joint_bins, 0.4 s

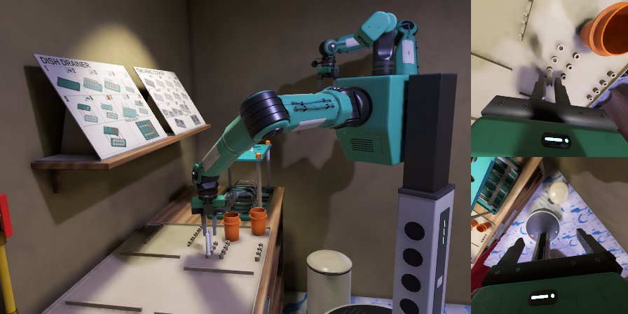R joints 162 37 -132 120 -39 79 -123, 399 -178 525, 0 0 -100, 0 -100 0, 110. L joints 72 99 -105 109 81 -58 -25, 342 603 83, 0 0 -100, -61 -79 0, 22. Torso joints 701. Base. Camera -530 1232 546, 74 -64 -19, -66 -75 -4

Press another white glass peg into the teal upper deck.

128 128 128 128 128 128 128 255 117 116 118 117 124 149 133 50 128 128 128 128
